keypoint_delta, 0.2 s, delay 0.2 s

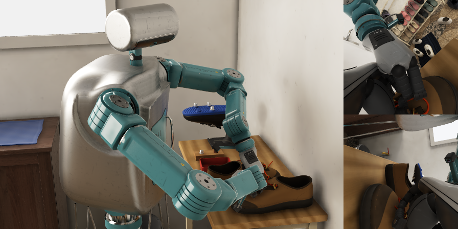R 242 752 1387, 45 76 46, -48 -22 85, 0, tips 18 40 106, 19 52 108, 7 45 63. L 262 744 1389, 22 96 18, -34 -10 94, 4, tips 17 -33 106, 18 -61 108, 6 -44 74. Base. Camera 817, -1 32 95, 100 2 0

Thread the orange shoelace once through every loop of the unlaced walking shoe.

R489483518488524452491526464t501506496i501495496m500500500 L497462523491504487488502496t500500500i500500500m500500500
